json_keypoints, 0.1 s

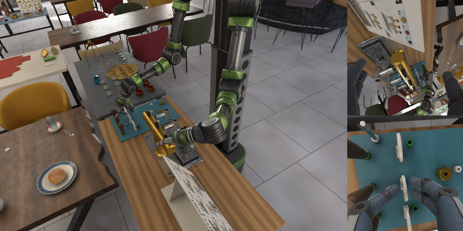R 569 -252 80, -15 -19 -97, -98 14 12, 16, tips 0 -18 145, 12 16 147, -12 16 147. L 584 360 293, 7 -54 -84, 83 -44 35, 126, tips 0 75 146, 12 -74 147, -12 -74 147. Base. Camera 893 893 1003, -39 -65 -66, -82 57 -8
{"right": {"points": [586.7, -229.6, 196.4, 587.1, -254.9, 77.7, 551.3, -249.9, 82.1], "thumb": [0.0, -17.6, 145.4], "index": [11.5, 15.9, 146.6], "middle": [-11.5, 15.9, 146.6]}, "left": {"points": [575.3, 423.9, 394.4, 644.1, 327.3, 319.1, 523.5, 391.8, 267.8], "thumb": [0.0, 75.1, 145.6], "index": [11.5, -73.8, 146.6], "middle": [-11.5, -73.7, 146.8]}, "base": [0.0, 0.0, 0.000]}

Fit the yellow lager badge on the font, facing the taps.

{"right": {"points": [585.8, -229.0, 172.6, 587.6, -254.8, 54.0, 551.4, -249.7, 58.0], "thumb": [0.0, -17.8, 145.1], "index": [11.5, 16.6, 146.5], "middle": [-11.5, 16.2, 146.7]}, "left": {"points": [575.2, 423.9, 394.4, 644.1, 327.3, 319.1, 523.4, 391.8, 267.8], "thumb": [0.0, 75.3, 145.1], "index": [11.5, -73.8, 146.5], "middle": [-11.5, -74.5, 146.8]}, "base": [-0.1, 0.1, 0.000]}
